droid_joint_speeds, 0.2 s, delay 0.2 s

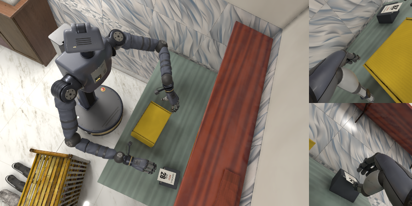R joints 26 33 -26 81 -68 0 105, 720 -246 916, 81 21 -55, 52 18 83, 28, tips 15 25 124, 21 68 126, 4 68 125, -12 68 122, -28 71 109. L joints 68 44 -63 107 55 -74 44, 580 146 980, 0 -7 -100, -97 25 -2, 96, tips 15 12 123, 21 -105 125, 4 -106 125, -13 -107 121, -28 -104 103. Torso joints 681. Base. Camera 557 -409 2190, -5 39 -92, 82 54 18

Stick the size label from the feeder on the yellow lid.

[0.25, -0.52, 0.75, -0.78, 0.35, 0.79, -1.09, 0.71, 0.000, 0.000, 0.000, 0.000, 0.000, 0.000, 0.000, 0.000, 0.000, 0.000, 0.000, 0.000, 0.000, 0.000, 0.000, 0.00, 0.00, 0.00, 0.00, 0.00, 0.00, 0.00, 0.00, 0.000, 0.000, 0.000, 0.000, 0.000, 0.000, 0.000, 0.000, 0.000, 0.000, 0.000, 0.000, 0.000, 0.000, 0.000, 0.000, 0.000, 0.000, 0.00]
